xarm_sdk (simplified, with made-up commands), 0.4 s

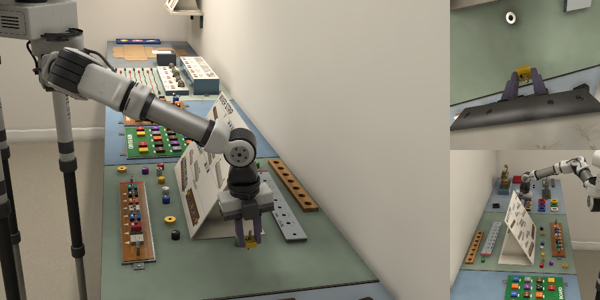R 840 -191 84, 13 7 -99, 84 51 15, 27. Base. Camera 1043 -1067 670, -27 88 -39, 95 31 4
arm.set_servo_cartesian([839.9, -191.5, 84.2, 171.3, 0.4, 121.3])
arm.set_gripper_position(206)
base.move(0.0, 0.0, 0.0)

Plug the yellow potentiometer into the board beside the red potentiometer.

arm.set_servo_cartesian([725.2, -224.0, 85.0, 171.4, -0.3, 120.8])
arm.set_gripper_position(0)
base.move(0.2, 0.0, 0.0)
